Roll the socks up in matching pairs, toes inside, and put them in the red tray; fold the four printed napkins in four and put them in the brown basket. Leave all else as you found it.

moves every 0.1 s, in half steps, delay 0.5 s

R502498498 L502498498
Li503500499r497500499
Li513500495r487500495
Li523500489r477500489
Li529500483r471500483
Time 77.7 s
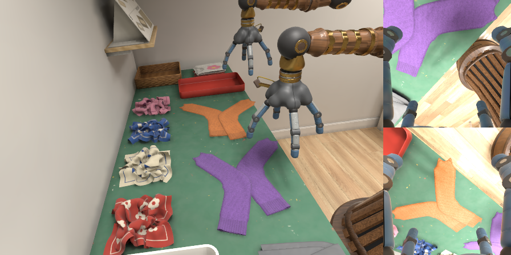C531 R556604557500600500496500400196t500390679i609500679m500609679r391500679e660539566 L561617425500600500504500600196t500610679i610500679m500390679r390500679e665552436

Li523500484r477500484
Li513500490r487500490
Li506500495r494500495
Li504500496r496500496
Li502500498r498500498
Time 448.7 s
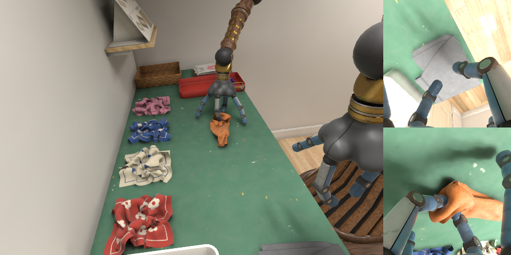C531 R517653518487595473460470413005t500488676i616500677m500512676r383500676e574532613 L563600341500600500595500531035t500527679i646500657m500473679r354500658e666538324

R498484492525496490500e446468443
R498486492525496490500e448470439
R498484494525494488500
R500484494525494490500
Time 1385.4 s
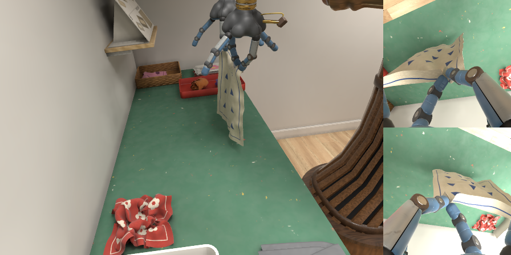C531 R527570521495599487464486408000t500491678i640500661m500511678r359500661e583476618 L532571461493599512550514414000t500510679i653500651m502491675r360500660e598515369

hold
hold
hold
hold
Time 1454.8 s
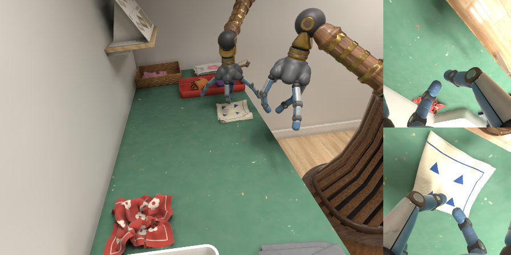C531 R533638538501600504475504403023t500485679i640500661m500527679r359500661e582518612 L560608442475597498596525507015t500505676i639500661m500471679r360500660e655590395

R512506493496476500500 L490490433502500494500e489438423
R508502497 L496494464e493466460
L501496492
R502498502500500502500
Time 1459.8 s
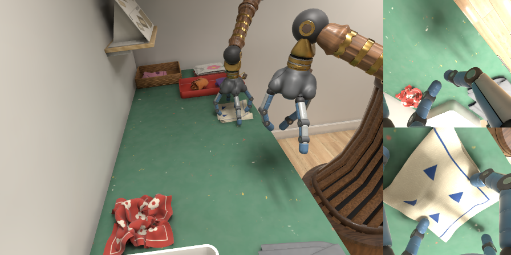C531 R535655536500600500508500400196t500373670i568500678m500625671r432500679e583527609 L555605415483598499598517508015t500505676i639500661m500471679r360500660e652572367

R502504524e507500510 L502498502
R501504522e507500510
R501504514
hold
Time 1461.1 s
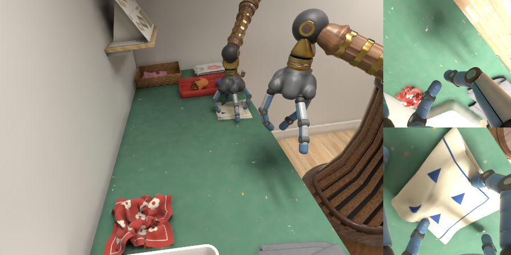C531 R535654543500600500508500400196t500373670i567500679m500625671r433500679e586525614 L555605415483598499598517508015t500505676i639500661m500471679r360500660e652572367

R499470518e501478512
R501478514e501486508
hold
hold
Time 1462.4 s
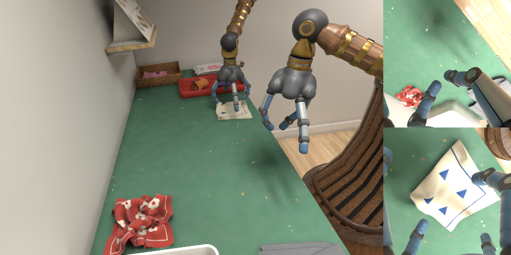C531 R534643548500600500508500400196t500389678i579500679m500614676r421500679e587517620 L555605415483598499598517508015t500505676i639500661m500471679r360500660e652572367

Rt500509499i517500494m500488503r483500494
Rt500508499i517500494m500488503r483500494
Rt500508498i514500494m500487502r485500494
Rt500508498i511500496m500487502r488500495
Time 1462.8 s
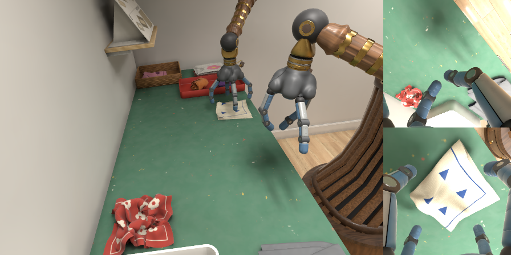C531 R534643548500600500508500400156t500419686i599500676m500594683r400500676e587517620 L555605415483598499598517508015t500505676i639500661m500471679r360500660e652572367

Rt500508498i508500497m500487502r490500496
Rt500508498i507500498m500487501r492500497
R505500508502500502500t500507498i506500498m500487501r493500497
R509502519508500501500t500508496i506500497m500487500r493500497
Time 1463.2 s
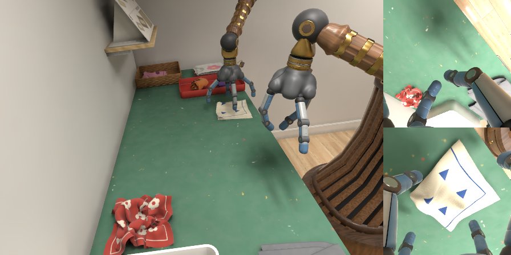C531 R534643548500600500508500400131t500429684i619500669m500580686r380500670e587517620 L555605415483598499598517508015t500505676i639500661m500471679r360500660e652572367

R514504527512500501500i506500497m500487500r494500497
R516506527514500501500i506500497m500487499r494500497
R511504521512500501500i505500498m500487499r496500497
R505500510i505500497m500488499r497500498
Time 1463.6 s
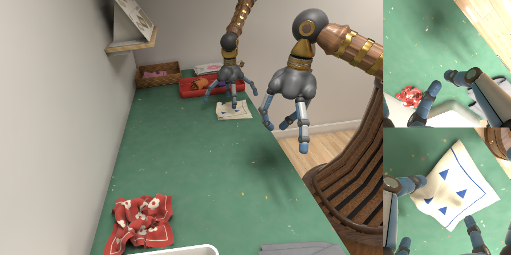C531 R534643549500600501508501400105t500440682i629500666m500564688r369500665e587517620 L555605415483598499598517508015t500505676i639500661m500471679r360500660e652572367

R502500504i504500498m500488499
Rm500488498
Rm500488498
Rm500488497
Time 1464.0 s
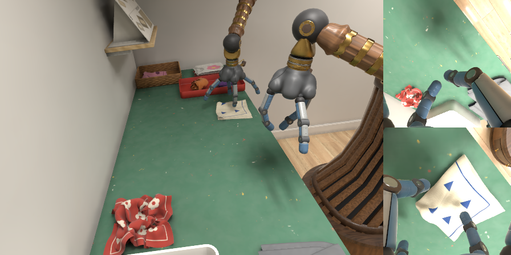C531 R537644554499600510508510401084t500445678i636500663m500548688r361500661e586516619 L555605415483598499598517508015t500505676i639500661m500471679r360500660e652572367

R502502500m500488497
R502504500m500488497
R502504500m500489497
R502504500m500489496
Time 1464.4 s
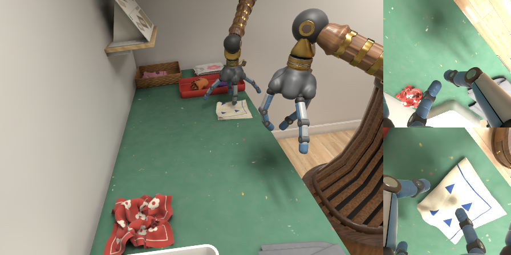C531 R537645555499599510508511401069t500445678i640500661m500534686r360500661e586516619 L555605415483598499598517508015t500505676i639500661m500471679r360500660e652572367

R504504500m500490496
R504504500
R502504500
R502508500
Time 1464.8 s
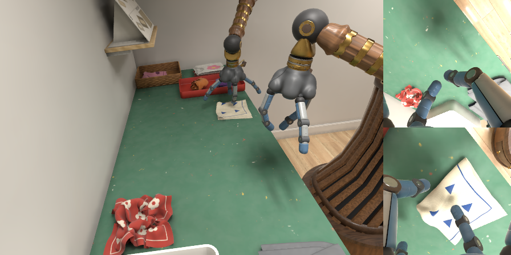C531 R537645555499599511508511401055t500445678i640500661m500520682r360500660e586516619 L555605415483598499598517508015t500505676i639500661m500471679r360500660e652572367

R502512500
R502514500
R500514500
R502516500e495508488
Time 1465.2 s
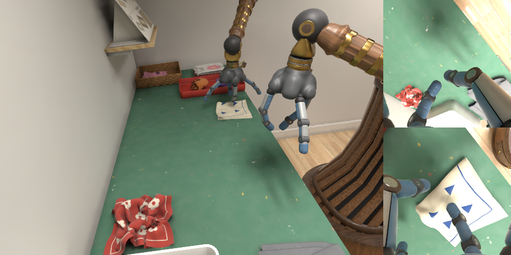C531 R537647555499599511508511401046t500446678i640500661m500511679r360500660e586517619 L555605415483598499598517508015t500505676i639500661m500471679r360500660e652572367

R502516500
R502516500
R502516500
R502512500
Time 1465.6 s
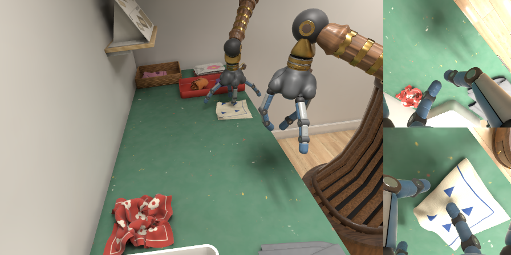C531 R537650554499599511508511401045t500446678i640500661m500510679r360500660e586520618 L555605415483598499598517508015t500505676i639500661m500471679r360500660e652572367

hold
hold
hold
R502500502498500500500
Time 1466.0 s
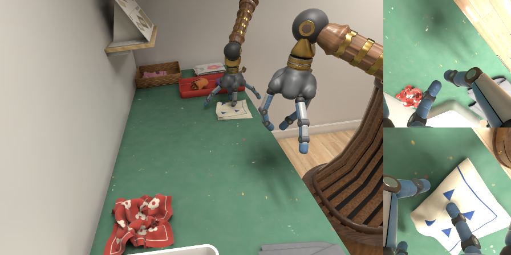C531 R537654554499599511508511401045t500446678i640500661m500510679r360500660e586522616 L555605415483598499598517508015t500505676i639500661m500471679r360500660e652572367

R502500502494500500500
R502500502
hold
hold
Rt500513501
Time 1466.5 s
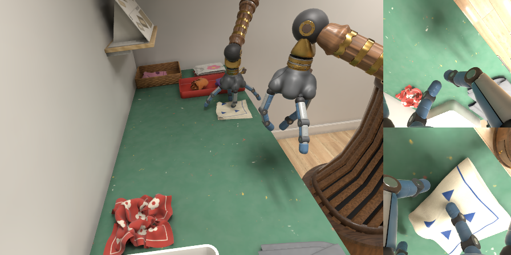C531 R537655554499599510508510401044t500446678i640500661m500509678r360500660e586522616 L555605415483598499598517508015t500505676i639500661m500471679r360500660e652572367

Rt500509505
Rt500510504
Rt500510503
Rt500511502
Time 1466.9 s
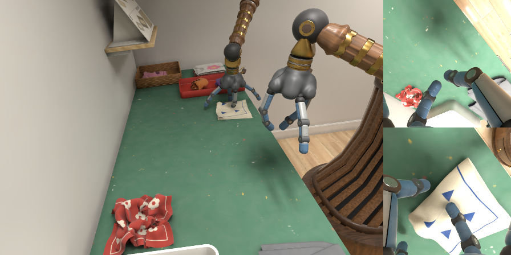C531 R537655554499600508508508401044t500446678i640500661m500509678r360500660e587523617 L555605415483598499598517508015t500505676i639500661m500471679r360500660e652572367

Rt500511502
Rt500512501
Rt500513500
R502504496t500515498
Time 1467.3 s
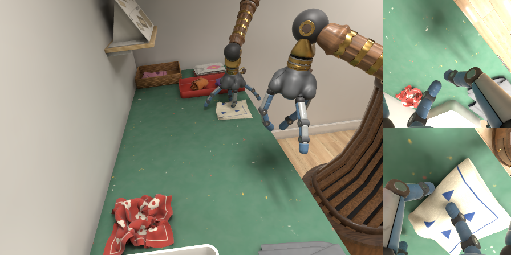C531 R537655554499600508508508401033t500457683i640500661m500509678r360500660e587523617 L555605415483598499598517508015t500505676i639500661m500471679r360500660e652572367

Rt500518495
hold
Rt500511496
Rt500509497
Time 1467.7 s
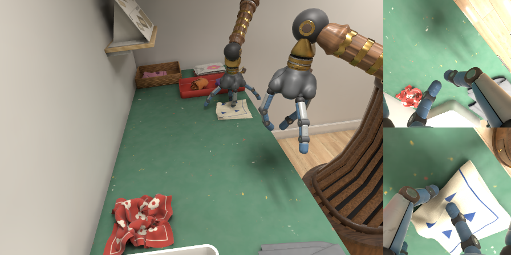C531 R537654555499600509507509401024t500466686i640500661m500510678r360500660e587522617 L555605416483598499598517508015t500505676i639500661m500471679r360500660e652572367

Rt500511497
Rt500511496
Rt500511495
Rt500511495
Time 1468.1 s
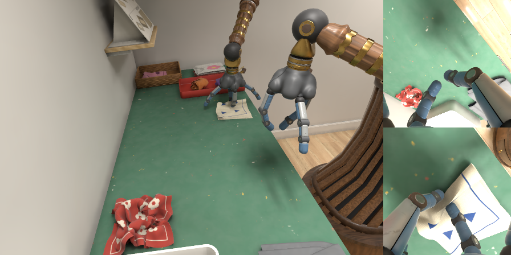C531 R537654555499600509508509401010t500481684i640500661m500510678r360500660e587522617 L555605416483598499598517508015t500505676i639500661m500471679r360500660e652572367

Rt500512495m500499500
Rt500512495
Rt500513494
hold
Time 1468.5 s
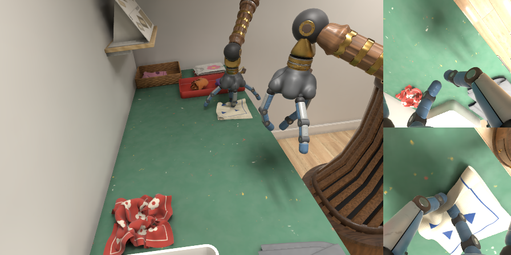C531 R537654555499600509508509401004t500487682i640500661m500511679r360500660e587522617 L555605415483598499598517508015t500505676i639500661m500471679r360500660e652572367

hold
hold
Rt500514490m500489493
Rt500507494
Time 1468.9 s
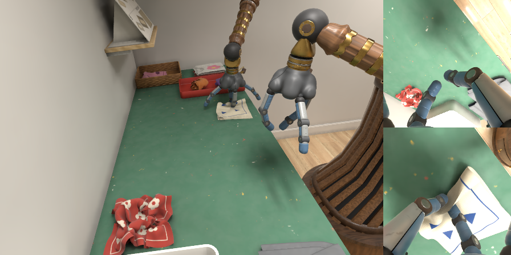C531 R537654555499600508508508401003t500489682i640500661m500511679r360500660e587522618 L555605416483598499598517508015t500505676i639500661m500471679r360500660e652572367

hold
Rt500507495m499489493
Rt500507495m499489493
hold
Rm499489492
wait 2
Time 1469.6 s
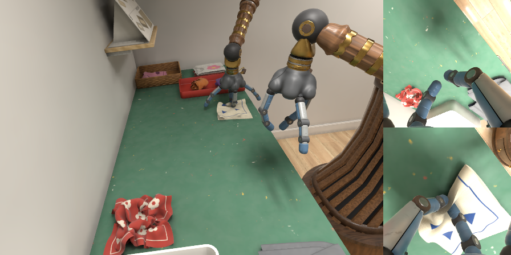C531 R537655554499600508508508401000t500490680i640500661m501509677r360500660e587523617 L555605415483598499598517508015t500505676i639500661m500471679r360500660e652572367

Rm499488492
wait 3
R502488500498500498500
R502476498496500498500
R502472498496500500500
R502474498496500500500
R502474498496500500500
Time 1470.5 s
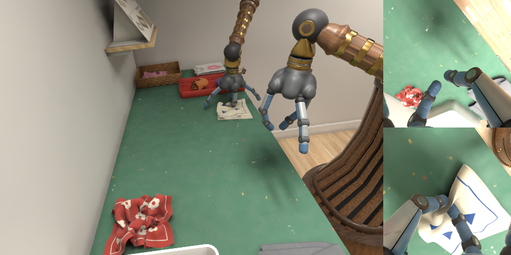C531 R537655554499600508508508401000t500490679i640500661m501509676r360500660e587523617 L555605415483598499598517508015t500505676i639500661m500471679r360500660e652572367

R502474498496500500500
R502474498496500498500e500484506
R502474498496500498500
R500474498496500500500
